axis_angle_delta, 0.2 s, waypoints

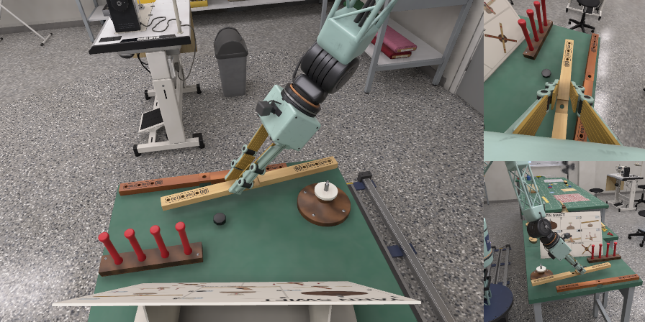R 694 -566 65, 61 7 -79, 15 -99 2, 29. Camera 718 -30 623, -5 -73 -68, -99 12 -5

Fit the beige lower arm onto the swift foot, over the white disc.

position: -4.2 1.3 2.1; rotation: 0.11 0.04 0.99 9.4; gripper: 2.0
